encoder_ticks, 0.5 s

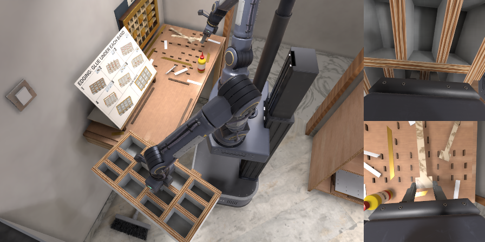R joints 52 0 -8 123 15 28 -67, 267 -481 936, 35 -5 -94, -14 -99 0, 43. L joints 24 4 -18 108 -16 55 -60, 297 471 975, 0 0 -100, -43 -90 0, 18. Torso joints 515. Base. Camera 151 770 1879, 12 -55 -83, -98 -19 -2
2644,2045,1957,3453,2217,2364,1281,43,2320,2099,1838,3282,1861,2669,1367,18,515,0,0,2048

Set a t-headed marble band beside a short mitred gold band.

2575,1926,2108,3432,1967,2562,1628,33,2319,2087,1839,3283,1865,2671,1363,0,516,0,0,2048
